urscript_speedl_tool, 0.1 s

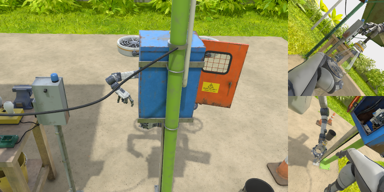R -112 1109 1477, 1 100 -2, 95 -2 -32, 96, tips 15 -12 123, 24 106 124, 6 106 125, -10 40 66, -21 39 59. L 19 1301 1516, -85 -1 52, 52 14 84, 25, tips 15 -17 123, 21 -62 124, 4 -50 125, -13 -55 120, -28 -89 109. Camera 2029, 2 57 82, 100 -3 0

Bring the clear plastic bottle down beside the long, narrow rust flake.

speedl(in_tool([0.002, -0.002, 0.092, 0.00, 0.00, 0.00]), a=5) # right
rq_move(0) # right
set_thumb([0.000, 0.000, 0.000]) # right
set_index([0.000, 0.000, 0.000]) # right
set_middle([0.000, 0.000, 0.000]) # right
set_ring([0.000, 0.000, 0.000]) # right
set_little([0.000, 0.000, 0.000]) # right
speedl(in_tool([-0.094, 0.013, -0.003, 0.00, 0.00, 0.00]), a=5) # left
rq_move(230) # left
set_thumb([0.000, 0.000, 0.000]) # left
set_index([0.000, 0.000, 0.000]) # left
set_middle([0.000, 0.000, 0.000]) # left
set_ring([0.000, 0.000, 0.000]) # left
set_little([0.000, 0.000, 0.000]) # left
